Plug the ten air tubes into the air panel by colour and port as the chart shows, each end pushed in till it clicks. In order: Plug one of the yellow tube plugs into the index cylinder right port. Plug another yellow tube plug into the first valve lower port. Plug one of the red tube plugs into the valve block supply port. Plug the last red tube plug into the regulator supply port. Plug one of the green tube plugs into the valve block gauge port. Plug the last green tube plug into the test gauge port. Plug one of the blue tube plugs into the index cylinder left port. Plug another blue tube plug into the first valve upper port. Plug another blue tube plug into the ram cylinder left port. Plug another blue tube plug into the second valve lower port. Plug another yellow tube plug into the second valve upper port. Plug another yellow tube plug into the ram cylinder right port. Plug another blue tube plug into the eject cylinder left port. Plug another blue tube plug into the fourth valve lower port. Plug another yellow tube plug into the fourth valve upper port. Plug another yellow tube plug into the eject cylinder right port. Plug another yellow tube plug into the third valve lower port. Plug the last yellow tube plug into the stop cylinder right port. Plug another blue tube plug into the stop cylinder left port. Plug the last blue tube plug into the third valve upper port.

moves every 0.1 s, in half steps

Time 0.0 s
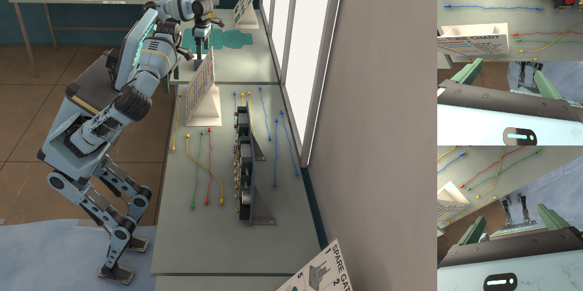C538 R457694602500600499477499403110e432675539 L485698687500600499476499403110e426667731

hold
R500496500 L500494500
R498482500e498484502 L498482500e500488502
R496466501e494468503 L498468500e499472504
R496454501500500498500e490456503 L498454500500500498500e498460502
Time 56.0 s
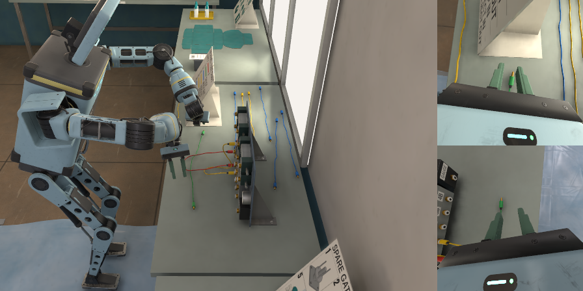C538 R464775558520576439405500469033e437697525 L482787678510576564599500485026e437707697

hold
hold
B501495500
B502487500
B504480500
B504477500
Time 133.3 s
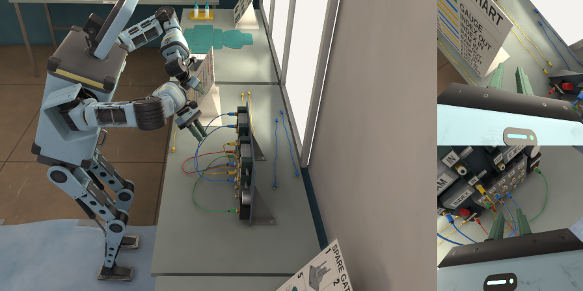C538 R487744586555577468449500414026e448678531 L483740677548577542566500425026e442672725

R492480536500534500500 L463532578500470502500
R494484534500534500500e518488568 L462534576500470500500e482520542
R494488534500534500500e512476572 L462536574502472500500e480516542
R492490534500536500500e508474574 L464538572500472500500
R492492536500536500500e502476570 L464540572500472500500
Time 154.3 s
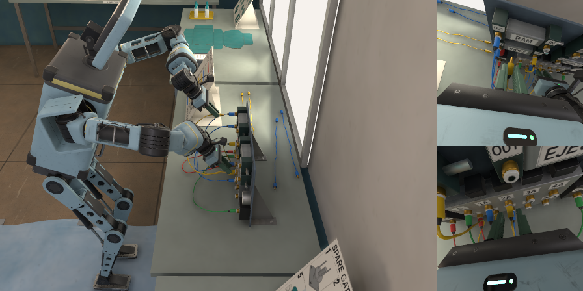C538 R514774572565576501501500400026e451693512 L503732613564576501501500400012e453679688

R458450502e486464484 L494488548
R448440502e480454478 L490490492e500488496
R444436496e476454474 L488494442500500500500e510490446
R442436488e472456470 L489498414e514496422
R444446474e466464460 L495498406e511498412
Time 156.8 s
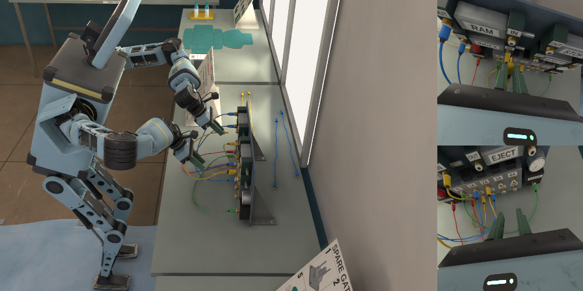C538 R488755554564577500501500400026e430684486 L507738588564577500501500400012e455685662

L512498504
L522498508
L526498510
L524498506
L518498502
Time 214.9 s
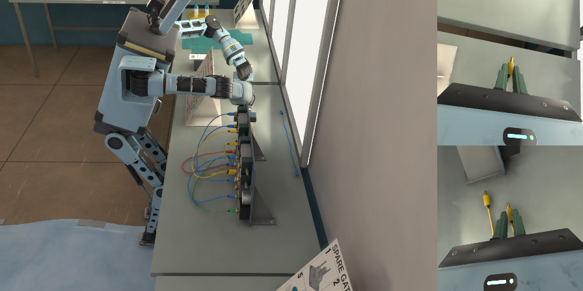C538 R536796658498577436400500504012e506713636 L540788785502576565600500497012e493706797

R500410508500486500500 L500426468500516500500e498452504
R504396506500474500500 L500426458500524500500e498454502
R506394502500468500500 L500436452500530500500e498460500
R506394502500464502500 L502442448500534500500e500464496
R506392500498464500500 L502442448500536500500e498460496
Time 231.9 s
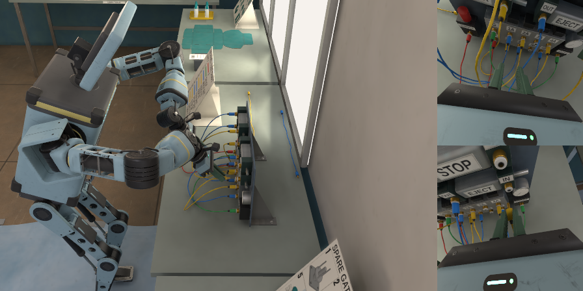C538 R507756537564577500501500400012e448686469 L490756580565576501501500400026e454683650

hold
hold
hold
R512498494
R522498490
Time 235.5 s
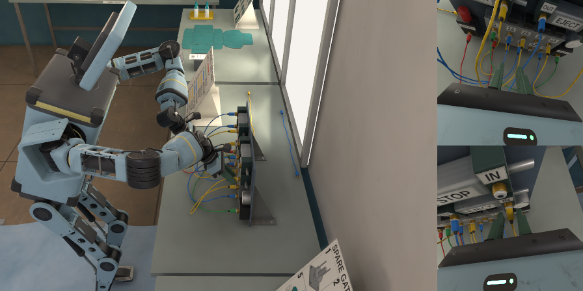C538 R517755535564577501501500400026e449688470 L490756580565576501501500400026e454683650

R492490500e496490496 L502486502500492500500
R482478500e492480492 L506470504500484500500
R468462498500502500500e486470486 L508452504500476500500
R460450492500506500500 L510442506500470500500
R464442472500516500500 L512434506500468500500
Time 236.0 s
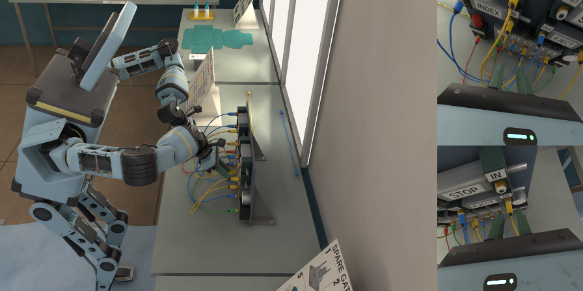C538 R511747535564577499499500400026e446682467 L492747581564576512518500402026e453678647

R470448452500526500500 L512434506500466500500
R478452440500532500500e488486486 L512432508500464500500e492464472
R482458438500536502500 L510434508500464500500e490464472
R486462436500536500500e480470486 L512438512500464500500e490472478
R486464438500536500500e480470488 L510446518500464500500e492480482
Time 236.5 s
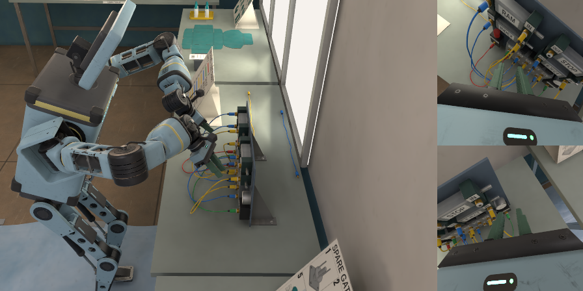C538 R506735519561577481470500405026e440675461 L495729583556577531549500413026e451670640

R484464440500536502500e482480488 L510454526500464500500e494484486
R486458444500536500500 L510454530500466498500e492480490
R486468448500536500500 L508468536500466500500e490478494
R486472454500536500500 L508476542500464500500e486472496
R484470460500536500500 L510480550500464500500e484468496
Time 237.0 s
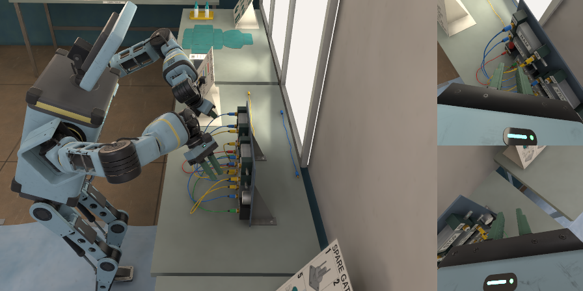C538 R502725504551577462440500420026e436671459 L497719592542577548575500434026e448664638

R484474466500536500500 L508488554502466500500e486474500
R484480474498536500500 L508494560500466500500e494488508
R484482480498536500500 L508502566500464500500
R484484486500536500500 L508508572500464500500
R484488490500536500500 L508514574500464500500
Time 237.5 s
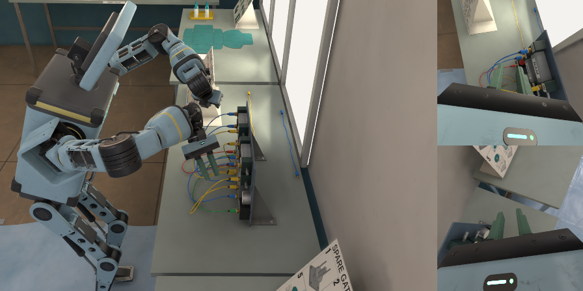C538 R497720497536577446416500445026e437668462 L499718609524577559593500462026e447662642

R484492496500536502500e508480528 L508514576500464500500
R484494502500536500500e506470534 L506516574500466500500
R482494506500536500500e508478532 L504512566502470500500
R482496510500534500500e510482534 L504508554502474500500
R482500510500534500500e510482536 L504510538500482500500
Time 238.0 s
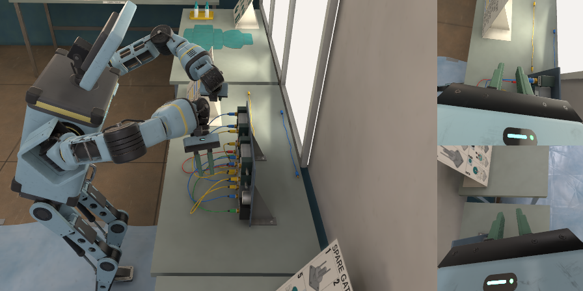C538 R493718498516577438403500476026e440663470 L501722627505577564600501491026e448666649

R484498510500536500500e510488532 L504506528500488500500
R484498510500532500500e510494526 L502502516500492500500
R486500508500526502500e504492520
R490498506500520500500e500486520
R494500504500514500500e500488518
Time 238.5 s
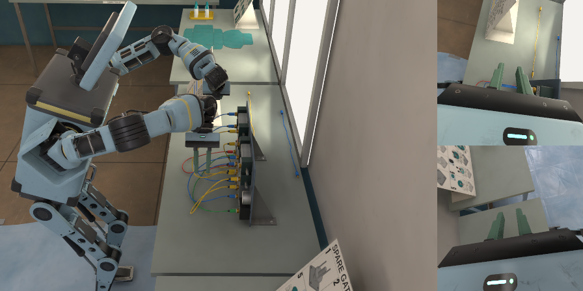C538 R489718500498576436400500503026e441660477 L501722631501577564600501498026e448667651

hold
hold
R500500500
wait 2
B501501500
B501504500
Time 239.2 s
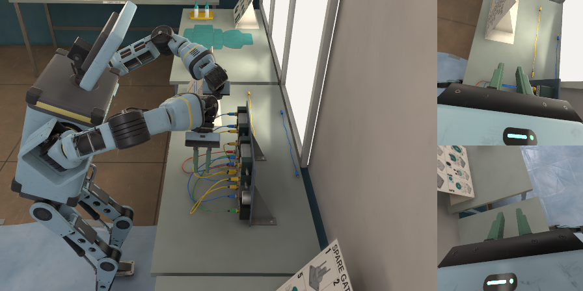C538 R489718500496576436400500506026e441659479 L501722631501577564600500498026e448667651

B502506500
B503509500
B504511500
B505514500
B506516500
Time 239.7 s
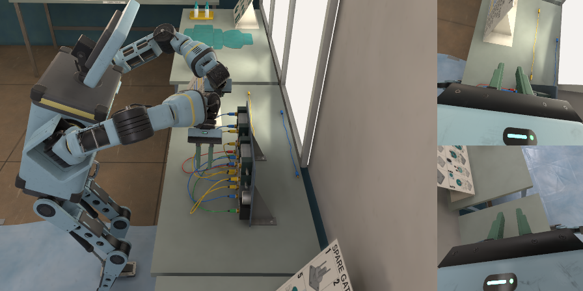C538 R491718506496577436400500506026e443659484 L503722637501577564600500498026e450667656

B507518500
B508520500
B508523500
B509525500
B510527500
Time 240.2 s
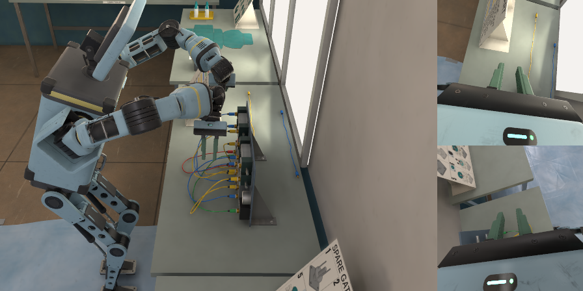C538 R495718518496576436400500506026e447659495 L508722649501577564600500498026e454667668

B510528500
B511530500
B512532500
B512533500
B512534500
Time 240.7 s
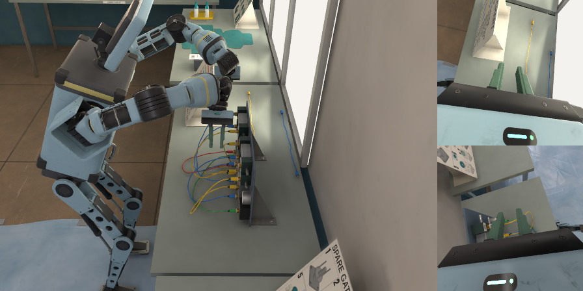C538 R501718534496576436400500506026e453659512 L513722665501577564600500498026e460667684

B513536500
B514537499
B514538499
B514539500
B514539500
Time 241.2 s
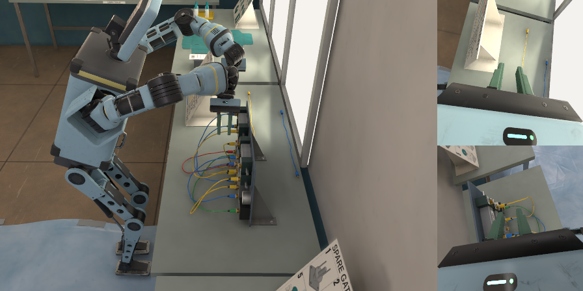C538 R508718556496576436400500506026e460659533 L521722687501577564600500498026e467667705

B514539500
B515540500
B515540500
B515540500
B514540500
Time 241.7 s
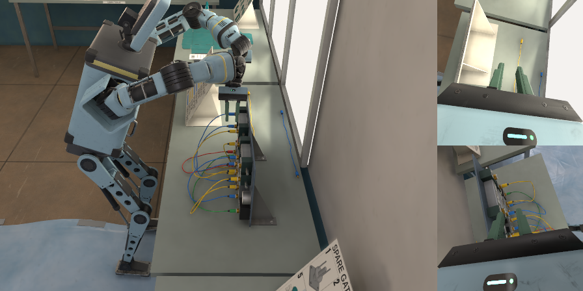C538 R516718578496576436400500506026e468659554 L529722709501577564600500498026e475667726

B514540500
B514539500
B514538500
B514537500
B514536500
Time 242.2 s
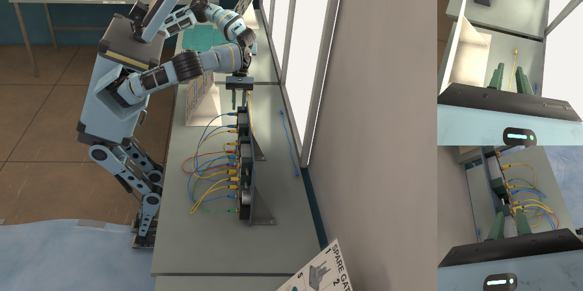C538 R523718597496576436400500506026e476659576 L536722728501577564600500498026e482667748

B513536500
B512534500
B512533500
B511531500
R500500498 B511529499
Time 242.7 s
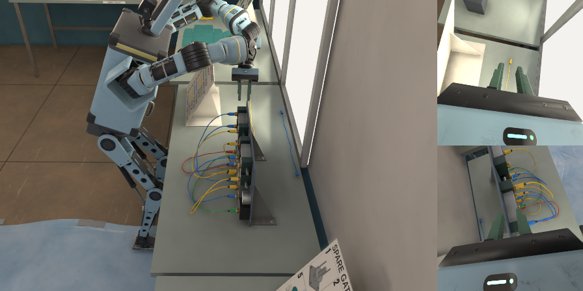C538 R530718616496576436400500506026e482659594 L542722747501577564600500498026e489667766

B510528499
B509526500
B509524500
B508522500
B507519500
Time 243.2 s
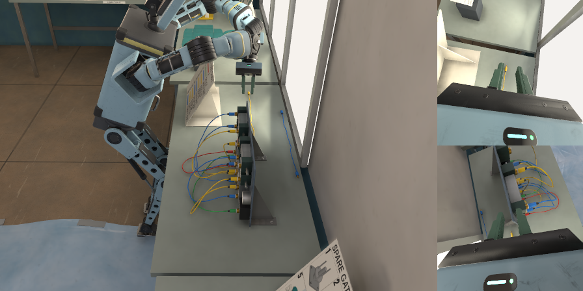C538 R535718630496576436400500506026e487659608 L548722761501577564600500498026e494667780

B506517500
B506515500
B505513500
B504510500
B502507500
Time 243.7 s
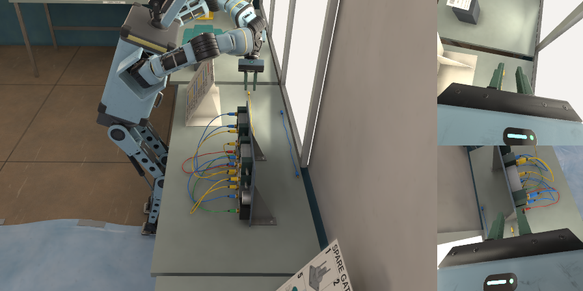C538 R537718637496576436400500506026e490659615 L550722769501577564600501498026e497667788

B501505500
hold
hold
hold
R500504500 L500504498
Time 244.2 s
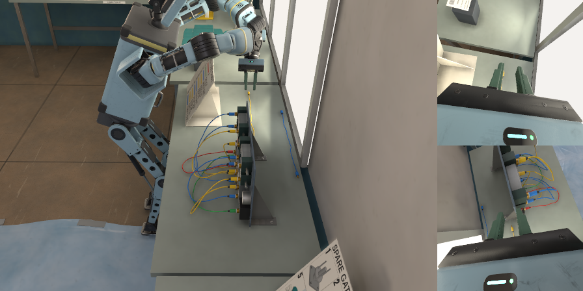C538 R537718638496576436400500506026e490659617 L550722769501577564600500498026e497667789

R504522504 L500520500
R508546508 L500542502
R514572512 L500568504
R518590514 L500584502
R520600516e534550524 L498594502e518542500
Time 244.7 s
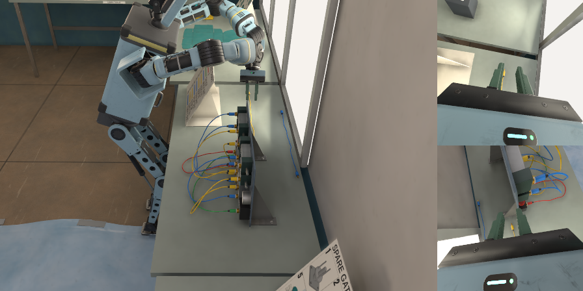C538 R540735641496576436400500506026e495667619 L550738769501577564600500498026e500674790

R518604516e532550526 L498598502e516542494
R518606516e532556528 L498598502
R520608516 L498598502
R520608518 L498600502
R520604518e524566538 L500598502
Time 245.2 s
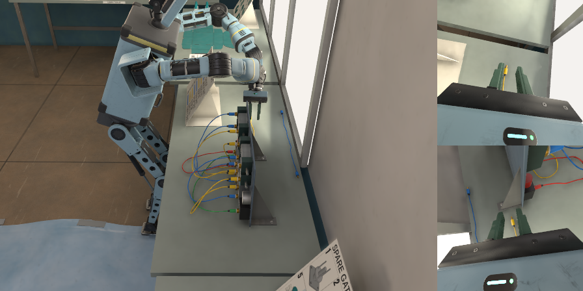C538 R546764645496576436400500506026e504683628 L550765770501577564600501498026e504688788

R518600516e520570536 L498594502
R516592514e514578524 L498586502
R512578512e508570518 L498572500
R510562508 L500556500e502548498
R506540506 L500538500e500538504
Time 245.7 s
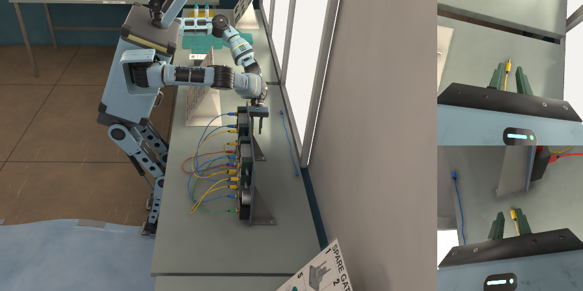C538 R549785649496577436400500506026e507701635 L549785770501577564600501498026e506702785

R504524504e500526504 L498524502
R504508502 L502506500
L500504500
hold
hold
hold
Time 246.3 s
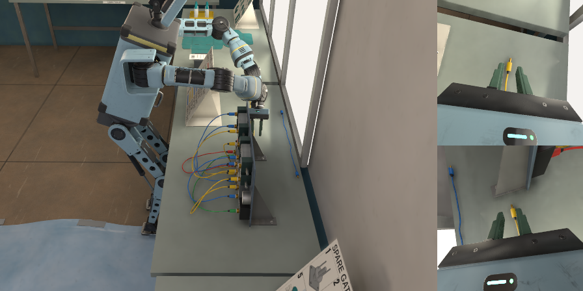C538 R550787649496577436400500506026e507705636 L549787771501577564600500498026e506705785

hold
R496520494 L502516506
R494538490 L502536514e498534506
R494548488e498538496 L502546516e496544512
R496544490e496542494 L502542514500502498500e496538506
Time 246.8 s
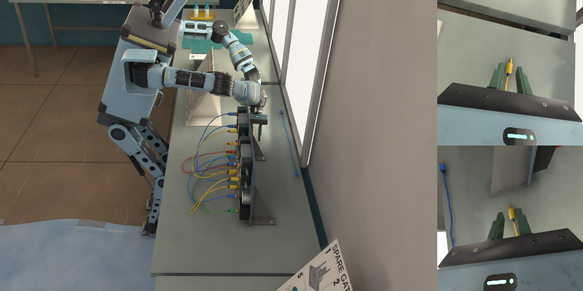C538 R549795647496577436400500506026e507710635 L550795773501577564600500498026e505711786

R496538492e494536496 L502534510
R498528494e496522502 L500526506
R498520498 L500520502
R500512502 L500514500
R500506500
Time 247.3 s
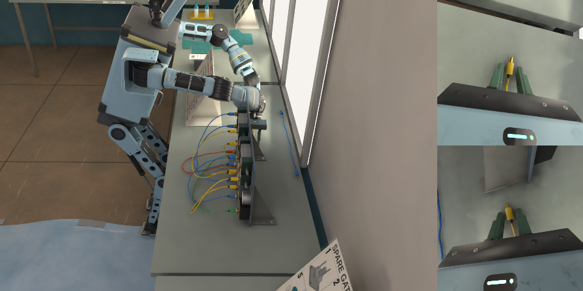C538 R548801646496577436400500506026e506716635 L550800774502577564600500497026e504715786

L500502500
hold
R500502500500500500474 L500502500500500500474
hold
hold
